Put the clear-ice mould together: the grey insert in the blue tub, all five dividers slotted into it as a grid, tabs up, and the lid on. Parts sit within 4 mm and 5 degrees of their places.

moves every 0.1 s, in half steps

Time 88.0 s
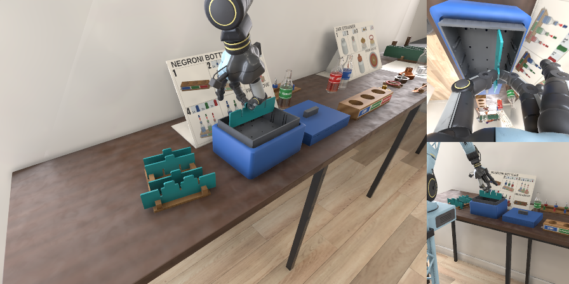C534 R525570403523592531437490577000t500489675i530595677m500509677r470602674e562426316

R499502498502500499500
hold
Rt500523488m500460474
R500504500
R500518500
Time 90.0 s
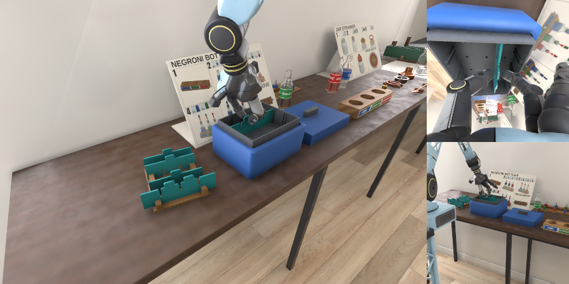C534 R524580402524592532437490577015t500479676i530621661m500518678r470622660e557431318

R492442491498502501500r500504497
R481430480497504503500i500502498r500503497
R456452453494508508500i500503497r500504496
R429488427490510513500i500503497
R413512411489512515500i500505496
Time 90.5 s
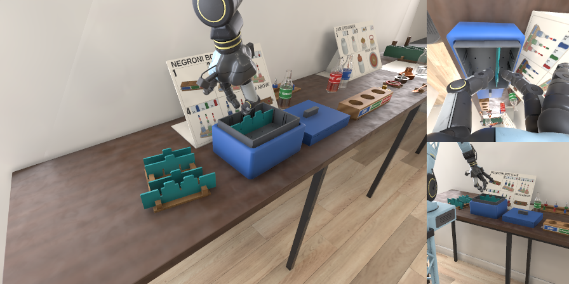C534 R516569393520594528441489580015t500480676i530620661m500518678r470624657e562425313

R411518408490512516500
R413518408490512516500
R413520408488512517500
R413524411490512519500
R415528410490512519500
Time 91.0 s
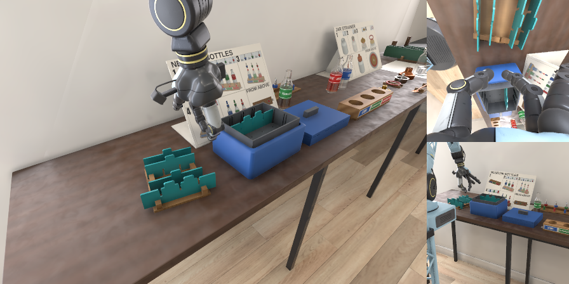C534 R493574370509598518452488587015t500480676i530623658m500518678r470625657e557427308

R416534411491512518500
R420538416491510518500
R433542428493508516500
R450542446495508512500
R469538469496506508500
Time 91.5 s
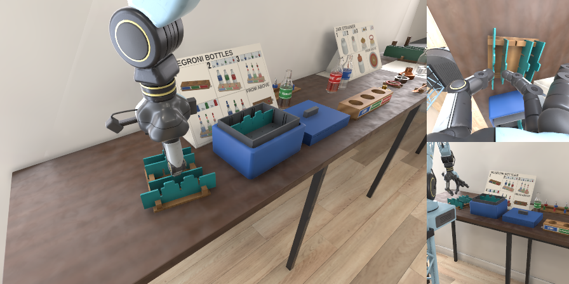C534 R474584350498599512461488591015t500480676i530624658m500518678r470625657e548432305

R484530484
R496516495
hold
R500500500
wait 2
R501518502500500503500
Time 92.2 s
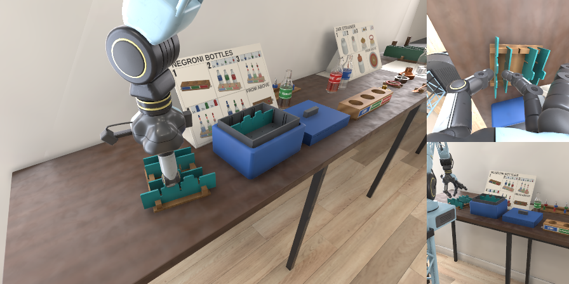C534 R472588348496599511462488592015t500480676i530624658m500518678r470625657e546434305

R501534504t500503500i500501499m500498500
R501540504t500506500m500494500
R498532501500498500500
R502516499t500506500m500494500
R502506499t500506500m500494500
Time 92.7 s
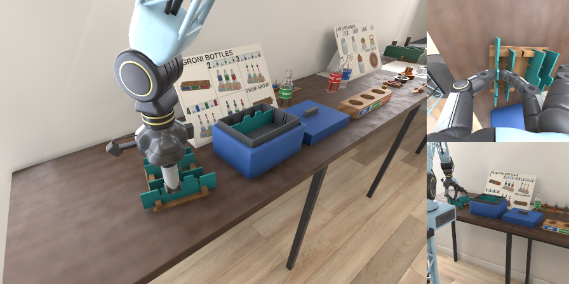C534 R472595349495599511462488592004t500485676i530623659m500512678r470625657e543438307

Rt500506500m500494500
Rt500509496i500500499m500485493r500497503
Rt500518490i500497502m500471483r500493506
Rt500526484i500494505m500461473r500493506
R500496500t500525485i500494505m500462475r500492506
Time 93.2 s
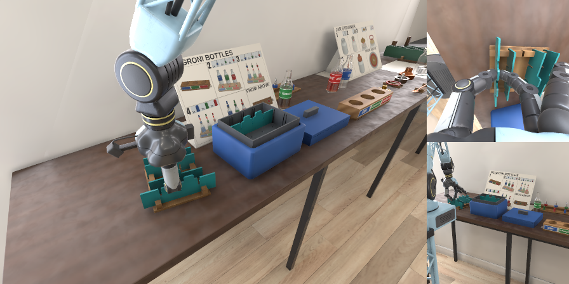C534 R472595349495599511462488592000t500489675i530616665m500509678r470619662e543438307

R500482500t500526486i500495504m500461476r500492506
R500460500i500496503r500492506
R502426499i500496503m500461475r500492505
R504396502r500492505
R513382510r500492505
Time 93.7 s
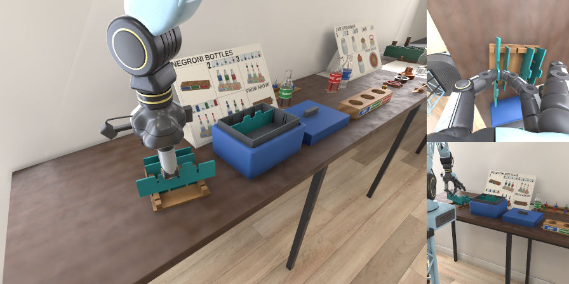C534 R472582349495599511462488592000t500489675i530609669m500509678r470607670e550431304

R528388521500498500500i500499501r500492505
R554412541500494500500
R581436560498490501500
R597456573497488500500
R601464575497488500500
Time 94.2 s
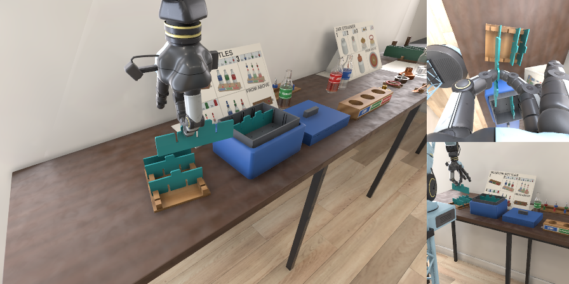C534 R487561360493599510456487589000t500489675i530607671m500509678r470599675e569419305

R600474573498490501500
R602480574498490501500
R602486576498488501500
R602490576498488501500
R602498574500488500500
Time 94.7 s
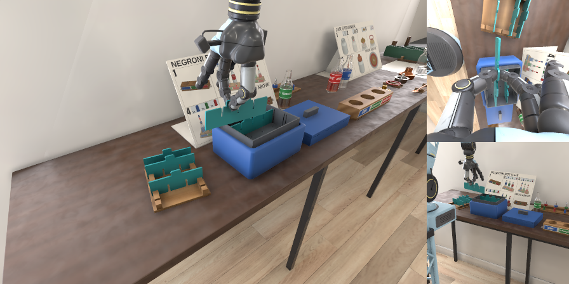C534 R513556379490599508447488584000t500489675i530606671m500509678r470599675e585414311

R598506572500490500500
R582516562499492498500
R564526549499494498500
R537528529500496500500
R519524513500498500500
